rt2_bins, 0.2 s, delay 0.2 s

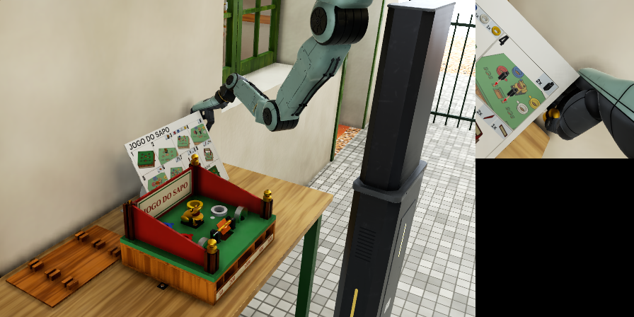R 723 -250 164, 12 -2 -99, 96 27 11, 13, tips 19 39 148, 31 71 150, 8 71 150, -14 52 67. Base. Camera -382 1115 857, 51 -75 -42, -82 -57 4

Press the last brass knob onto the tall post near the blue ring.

0 123 140 170 128 131 124 254 128 128 128 128 128 128 128 128 128 128 128 128 128 128 128
